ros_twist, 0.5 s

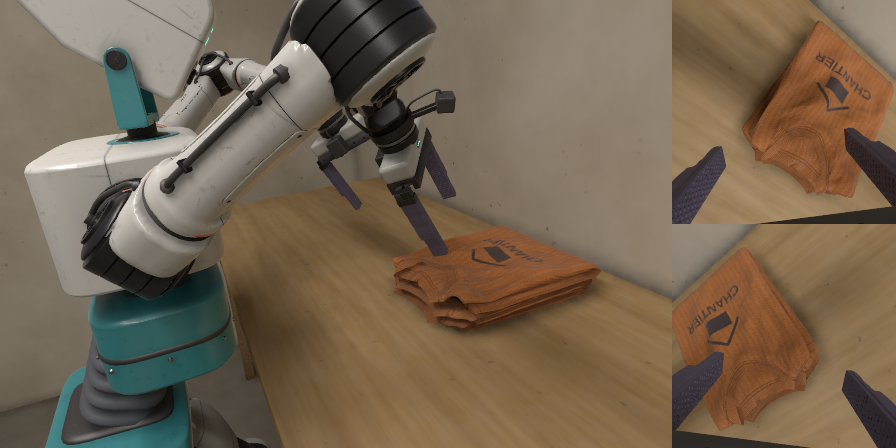R 502 -122 1030, 49 8 -87, -61 -68 -41, 128. L 506 112 1028, 50 -11 -86, 57 -70 42, 128. Base. Camera 91 -731 1284, 32 89 -32, 92 -37 -10

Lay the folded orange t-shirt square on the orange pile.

right_twist: {linear: {x: 0.004, y: -0.001, z: 0.046}, angular: {x: -0.22, y: 0.25, z: 0.47}}
right_gripper: {position: 0.128}
left_twist: {linear: {x: 0.007, y: 0.002, z: 0.048}, angular: {x: 0.25, y: 0.24, z: -0.49}}
left_gripper: {position: 0.128}
cmd_vel: {linear: {x: 0.000, y: 0.000}, angular: {z: 0.000}}
